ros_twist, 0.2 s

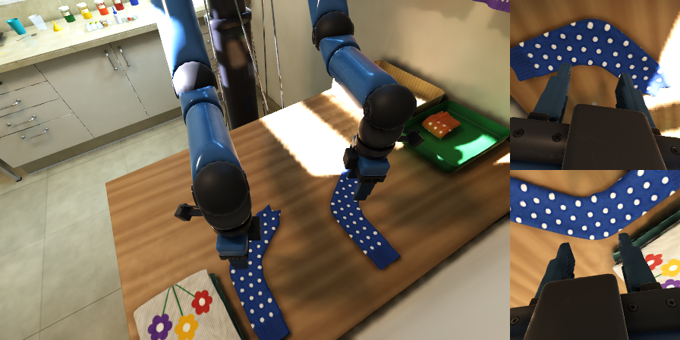R 676 -309 112, 0 0 -100, 89 -45 0, 54. L 660 2 113, 0 0 -100, -89 46 0, 54. Base. Camera 876 -327 601, -60 21 -77, 43 90 -8

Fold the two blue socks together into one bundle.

right_twist: {linear: {x: 0.002, y: -0.001, z: -0.080}, angular: {x: 0.00, y: 0.00, z: 0.00}}
right_gripper: {position: 0.054}
left_twist: {linear: {x: -0.002, y: -0.001, z: -0.080}, angular: {x: 0.00, y: 0.00, z: 0.00}}
left_gripper: {position: 0.054}
cmd_vel: {linear: {x: 0.000, y: 0.000}, angular: {z: 0.00}}
